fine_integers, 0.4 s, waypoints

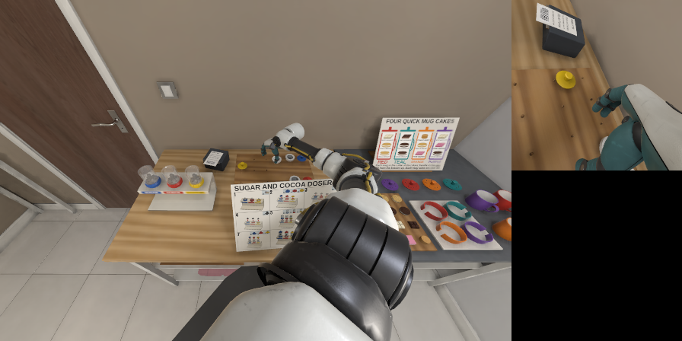R 422 -614 149, 0 0 -100, 99 -12 0, 69, tips 15 5 124, 24 88 126, 7 89 125, -10 40 66, -21 39 60. Base. Head -49 47. Camera 43 -67 757, 45 -51 -73, -75 -66 0
42228,-61414,14915,-23488,-20805,-21,6868,1522,494,12396,2370,8837,12551,654,8886,12524,-969,4005,6584,-2121,3943,5952,0,0,0,-8541,8175

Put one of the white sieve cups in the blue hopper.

34303,-66473,10318,-20793,-23605,-29,6873,1530,481,12395,2370,8828,12549,653,8903,12526,-972,3997,6581,-2102,3953,5953,-13,-10,-3,-8539,8175
